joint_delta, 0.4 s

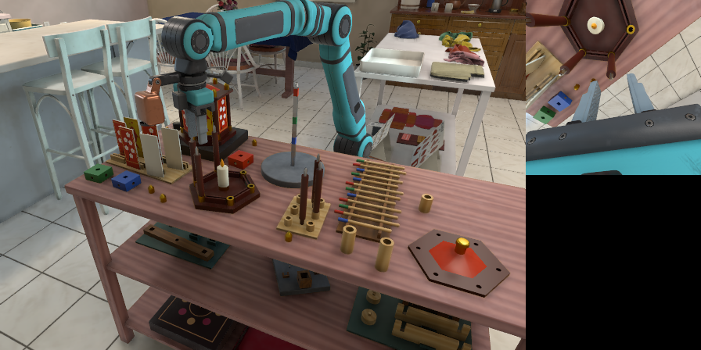R joints 20 23 68 0 88 10, 840 -281 972, 0 0 -100, 50 87 0, 40. Camera 1522 172 1336, -79 -33 -51, -38 93 0

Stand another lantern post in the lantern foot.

R438469519500513528500
